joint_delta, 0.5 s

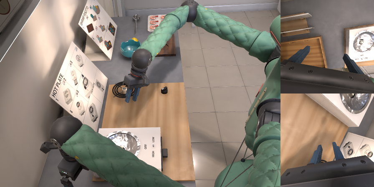R joints 102 18 -90 104 -88 68 -65, 700 200 125, 17 37 -91, 42 81 40, 34. L joints -1 110 15 95 111 -100 9, 609 705 287, 0 0 -100, 0 -100 0, 110. Torso joints 489. Camera 210 1043 1053, 34 -65 -68, -91 -40 -7

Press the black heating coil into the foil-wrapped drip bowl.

R520498453369607682315500 L501499499501499500500500 T501
